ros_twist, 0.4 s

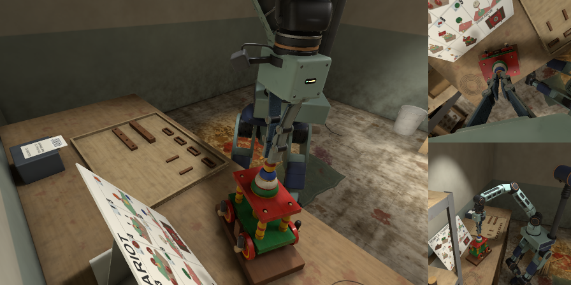R 557 -87 271, 1 0 -100, -88 -47 -1, 7. Base. Camera 935 -157 535, -82 -9 -56, -14 99 4

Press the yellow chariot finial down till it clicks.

twist: {linear: {x: 0.001, y: 0.001, z: -0.031}, angular: {x: 0.00, y: 0.00, z: 0.00}}
gripper: {position: 0.000}
cmd_vel: {linear: {x: 0.000, y: 0.000}, angular: {z: 0.000}}
